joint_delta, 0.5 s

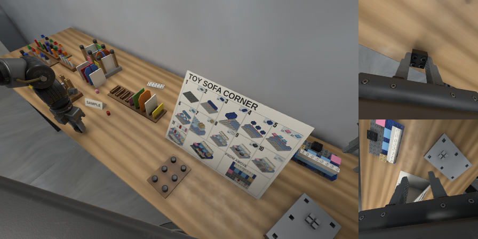R joints 126 53 -123 127 -75 15 57, 420 -359 242, 0 0 -100, -97 -22 0, 42. L joints 94 69 -123 93 -61 0 -70, 430 551 36, 0 0 -100, -6 -100 0, 31. Torso joints 716. Base. Head 15 52. Camera 123 20 645, 59 16 -79, 26 -97 0

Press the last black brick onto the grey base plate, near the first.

R502500501499499503500500 L565472527738411449521470 T498 B500500500
